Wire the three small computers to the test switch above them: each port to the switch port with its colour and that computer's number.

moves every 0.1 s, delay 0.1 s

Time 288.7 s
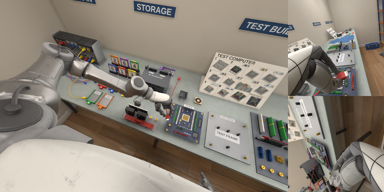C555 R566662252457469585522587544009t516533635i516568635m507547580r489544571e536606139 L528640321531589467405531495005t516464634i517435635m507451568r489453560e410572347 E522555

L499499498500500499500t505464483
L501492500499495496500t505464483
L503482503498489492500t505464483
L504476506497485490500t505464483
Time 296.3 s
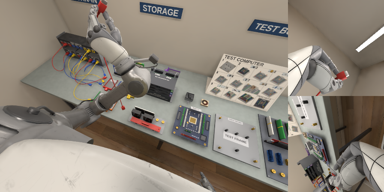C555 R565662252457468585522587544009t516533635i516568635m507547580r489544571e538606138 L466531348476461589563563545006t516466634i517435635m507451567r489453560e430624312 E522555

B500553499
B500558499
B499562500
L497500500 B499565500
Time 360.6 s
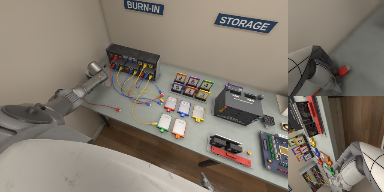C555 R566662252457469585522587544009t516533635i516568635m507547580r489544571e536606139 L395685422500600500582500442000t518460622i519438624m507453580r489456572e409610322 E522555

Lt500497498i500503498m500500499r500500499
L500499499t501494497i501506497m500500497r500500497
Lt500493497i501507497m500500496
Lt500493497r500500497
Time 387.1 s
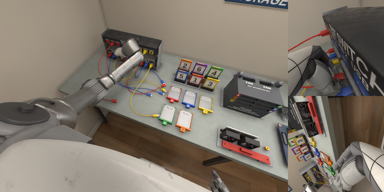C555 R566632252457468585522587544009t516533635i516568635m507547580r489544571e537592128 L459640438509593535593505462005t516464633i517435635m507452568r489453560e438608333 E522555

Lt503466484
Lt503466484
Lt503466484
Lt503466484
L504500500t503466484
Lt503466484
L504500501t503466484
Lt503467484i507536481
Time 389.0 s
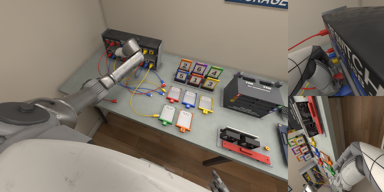C555 R566632252457469585522587544009t516533635i516568635m507547580r489544571e537592128 L460641438509593535593505462004t516464633i517435635m507452568r489453560e438608333 E522555

Lt503467485
Lt503467485
Lt503467485
Lt503467485
Lt503467485
Lt503467485
Lt503467485
Lt503467485
Lt503467485
Lt503467485
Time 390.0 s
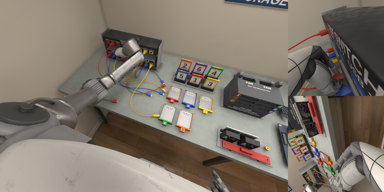C555 R566632252457469585522587544009t516533635i516568635m507547580r489544571e536592128 L460641438509593535593505462004t516464633i517435635m507452568r489453560e438608333 E522555

Lt503467485
Lt503467485
Lt503467485
Lt503467485
Lt503467485
Lt502467485
L502499499500499499500t502467485
L502499499499497498500t502467485
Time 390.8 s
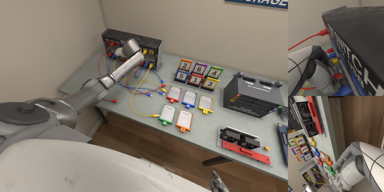C555 R566632252457469585522587544009t516533635i516568635m507547580r489544571e536592128 L460641438509593535593505463004t516464633i517435635m507452568r489453560e438608333 E522555

L501499500499494497500t502467485
L501499501499493496500t502467485e507494505
L501499501499493496500t503467485
L501499501499495497500t503467485
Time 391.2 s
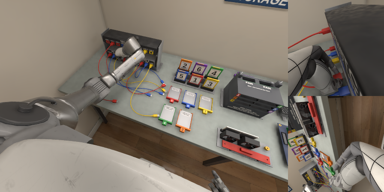C555 R566632252457468585522587544009t516533635i516568635m507547580r489544571e536592128 L460641438510593534596500471005t516464633i517435635m507452568r489453560e441607334 E522555

L501499501t503467485
Lt503467485
L501499501t503467485
Lt503467485
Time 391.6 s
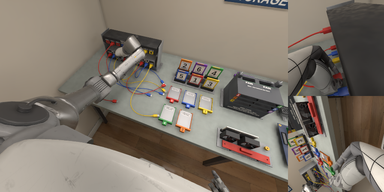C555 R566632252457468585522587544009t516533635i516568635m507547580r489544571e536592128 L460641438511594533597498474005t516464633i517435635m507452568r489453560e442606335 E522555

Lt503467485
Lt503467485
Lt503467485
Lt503467485
L501499501501503502500t503467485
L501499501502506505500t503466485
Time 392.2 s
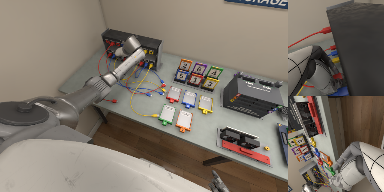C555 R566632252457468585522587544009t516533635i516568635m507547580r489544571e536592128 L460641438511594534596499474005t516464633i517435635m507452568r489453560e442605335 E522555

L501499501503507505500t503467485
L501500500502507505500t503467485
L501500500502506505500t503466485
L501499501502505504500t503466485
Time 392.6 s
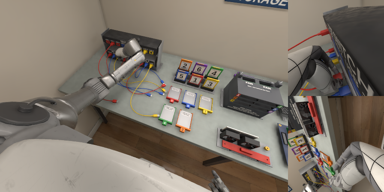C555 R566632252457468585522587544009t516533635i516568635m507547580r489544571e537592128 L460641438506593535593507464005t516464633i517435635m507452568r489453560e440607334 E522555

Lt503466485
Lt503466485
Lt503466485
Lt503466485
L500499499t503466485
Lt503466485
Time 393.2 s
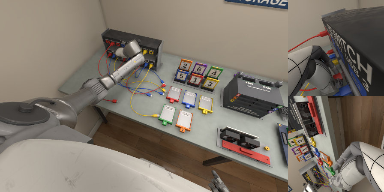C555 R566632252457468585522587544009t516533635i516568635m507547580r489544571e536592128 L460641438505593536592510461005t516464634i517435635m507452568r489453560e438607334 E522555

Lt503466485
Lt503466485
L500499499t503466485
Lt503466485
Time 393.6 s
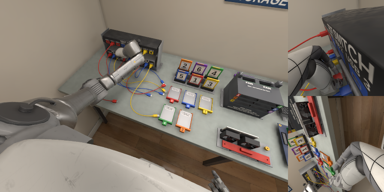C555 R566632252457468585522587544009t516533635i516568635m507547580r489544571e536592128 L460641438505593536592510461005t516464634i517435635m507452568r489453560e438608333 E522555

Lt503466485
Lt503466485
Lt503466485
L500499499t503466485
Lt503466485
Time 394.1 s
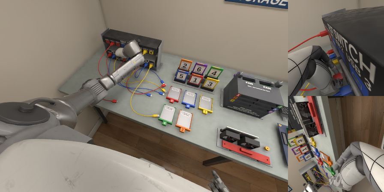C555 R566632252457468585522587544009t516533635i516568635m507547580r489544571e536592128 L460641438505593536592510461005t516464634i517435635m507452568r489453560e438608333 E522555

Lt503466485
Lt503466485
Lt501479492i503523490
Lt500496499i500504499
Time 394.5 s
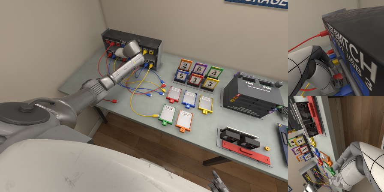C555 R566632252457468585522587544009t516533635i516568635m507547580r489544571e536592128 L460641437505593536592510461005t516465634i517435635m507452568r489453560e438608333 E522555

Lt500501500i501500500
Li501499500
hold
Lt500501500i500499500
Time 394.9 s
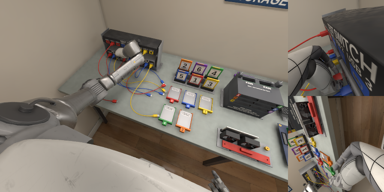C555 R566632252457468585522587544009t516533635i516568635m507547580r489544571e536592128 L460641437505593536592510461008t516467634i517433635m507452568r489453560e438608333 E522555

Lt500502500i500498500
Lt500503500
hold
Lt500503500
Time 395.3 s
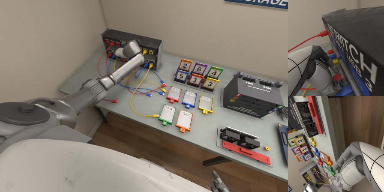C555 R566632252457468585522587544009t516533635i516568635m507547580r489544571e536592128 L460641437505593536592510461010t516467633i517431635m507452568r489453560e438608333 E522555

L499498496498500499500t500504500i500501500
L496497492494500497500
L494497490491499496500
L494498488492499497500
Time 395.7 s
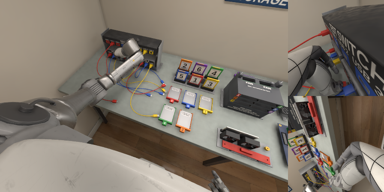C555 R566632252457468585522587544009t516533635i516568635m507547580r489544571e536592128 L459641435508595531592505461012t515470633i517431635m507452568r489453560e437608333 E522555

L495499490495499498500t500500501i499499500m500501506r500502505
L497499494497499499500t500499501r500503507
Li499499500r500503507
L500499499m500502505r500501505
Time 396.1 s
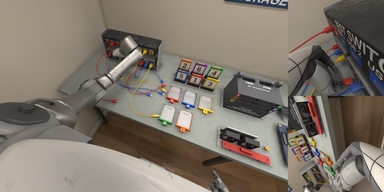C555 R566632252457468585522587544009t516533635i516568635m507547580r489544571e536592128 L457640432510597524593500462012t515470634i517430635m507453573r489456566e436608332 E522555

Lr500501504
Lm500501504
L500499499500501500500t500499500i500501500m500498504r500500502
L500503500499505501500t500496499i500504499m500498503
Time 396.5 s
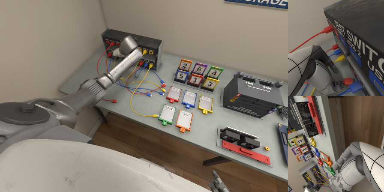C555 R566632252457468585522587544009t516533635i516568635m507547580r489544571e536592128 L457641432510597524592500462011t515470634i516430635m507455578r489457571e436608332 E522555

L499508500497509501500t500499500i500501500
L498511500495512502500t500498500i500502500
L498511500495513502500t501487496i502512496m500500498r500500498
L499510500495513502500t500499500i500501500m499500500r501500500
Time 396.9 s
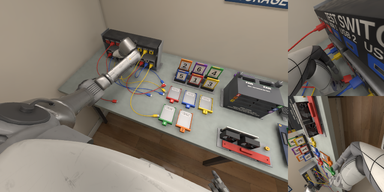C555 R566632252457468585522587544009t516533635i516568635m507547580r489544571e536592128 L457645432510598517586500449008t516467634i517432635m507453580r489456571e434608332 E522555

L499510500495512502500t500496499i500503499
L500510500497508501500t501487496i502512496m500500498r500500498
L500509500t499503501i499497501m500500501r500500501
L500507499t500494499i501505499m500500499r500500499
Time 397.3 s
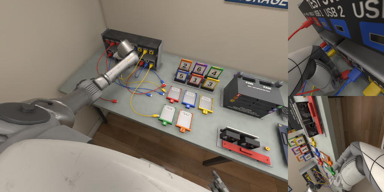C555 R566632252457469585522587544009t516533635i516568635m507547580r489544571e536592128 L457650432510599509578498437000t518456631i518443632m507453578r490456570e431607332 E522555

L500504499t498509503i498491503m500500502r500500502
L500502499i499494502
Lt499508502i499492502
hold
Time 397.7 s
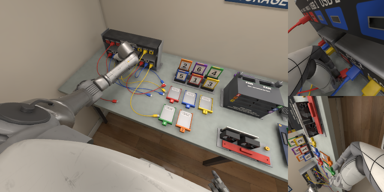C555 R566632252457468585522587544009t516533635i516568635m507547580r489544571e536592128 L457652432510599510578498437003t516463634i517436635m507453580r490456571e432608332 E522555

Li499496501
hold
L500500500500498500500
L500500500500497500500t500499500i499499501
L500500499500497500500t501494500i500503500
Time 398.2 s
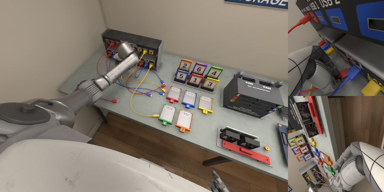C555 R566632252457468585522587544009t516533635i516568635m507547580r489544571e536592128 L457652433510599510578498438006t516466635i517435635m507453580r490456572e432608332 E522555

L500500499i501505500
Lt501494500i501506500
Lt501495500i501506500
Lt501495500i501507500
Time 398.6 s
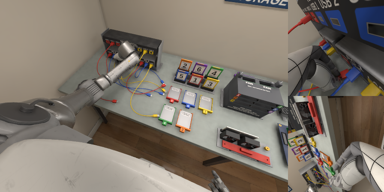C555 R566632252457468585522587544009t516533635i516568635m507547580r489544571e536592128 L457651433510599510580498440000t517460635i517438636m507453580r490456572e433608332 E522555

Lt500494498i501508497m500500499r500500499
Lt502486494i503516493m500500497r500500497
Lt502477490i504523489m500500496
Lt503475490i504525489r500500497
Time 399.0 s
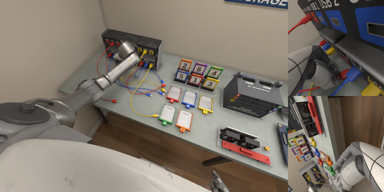C555 R566632252457468585522587544009t516533635i516568635m507547580r489544571e536592128 L457652433510599510580498440000t517459635i518441636m507453579r490456570e433608332 E522555

Lt503476491m500500497r500500497
Lt503476491m500500497r500500497
Lt502479492i502522491m500500497r500500497
Lt502485495i502516494m500500497r500500497
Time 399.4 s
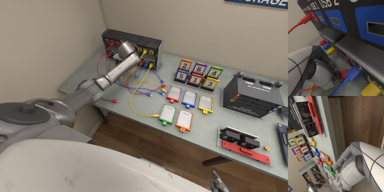C555 R566632252457468585522587544009t516533635i516568635m507547580r489544571e536592128 L457652432510599510580498440000t517458634i519441636m507453575r490456566e433608332 E522555

L501499499t501492497i499509497m500500497r500499498
L501500499t500495498i497505498m500500499
L499498499t500493498i499507497m500500501r500499501
L498497497t501491497i501509497
